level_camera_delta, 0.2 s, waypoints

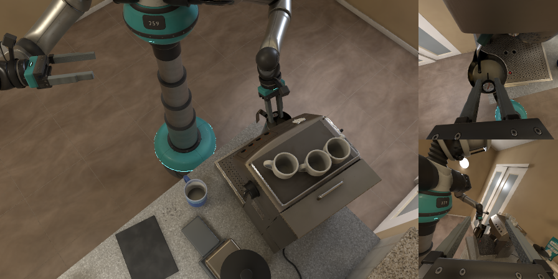R -301 634 500, 98 7 19, 20 -33 -92, 80. L 217 985 549, 23 90 -37, -86 1 -52, 29. Camera 1165, -1 90 43, 100 1 0

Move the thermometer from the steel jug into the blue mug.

L500500500500500500471
